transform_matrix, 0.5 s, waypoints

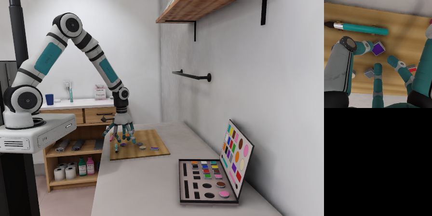R 350 359 51, 0 0 -100, 47 88 0, 38, tips 0 -27 147, 112 -36 129, 16 22 147, -16 22 147, -113 -36 129. Base. Camera 717 -851 474, -12 97 -20, 99 12 -2
matrix: -0.884 0.468 0.002 0.350 0.468 0.884 0.002 0.359 -0.001 0.002 -1.000 0.051; gripper: 0.038; thumb: 0.000 -0.027 0.147; index: 0.112 -0.036 0.129; middle: 0.016 0.022 0.147; ring: -0.016 0.022 0.147; little: -0.113 -0.036 0.129
base: 0.000 0.000 0.000

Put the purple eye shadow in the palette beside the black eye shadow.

matrix: -0.880 0.475 0.002 0.351 0.475 0.880 0.001 0.359 -0.001 0.001 -1.000 0.026; gripper: 0.027; thumb: 0.000 -0.022 0.147; index: 0.113 -0.036 0.130; middle: 0.012 0.017 0.147; ring: -0.013 0.018 0.147
